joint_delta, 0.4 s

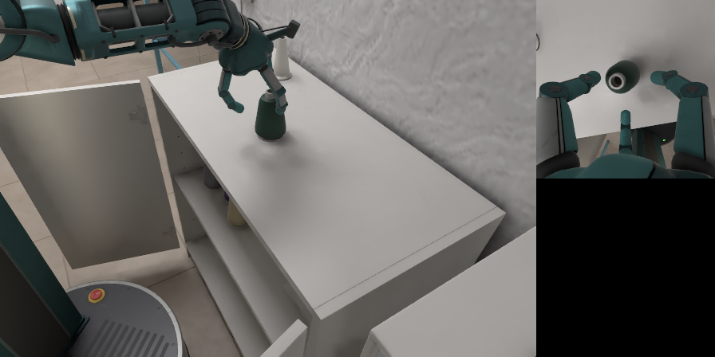R joints -44 11 77 41 -44 115, 390 379 900, 21 26 -94, -4 -96 -28, 83, tips 0 -50 153, 43 25 153, -43 25 153. Torso joints 835. Camera 570 -262 1287, -19 72 -67, 97 26 1

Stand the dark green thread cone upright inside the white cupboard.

R495591231675622277492t500503500i498499500m503499500
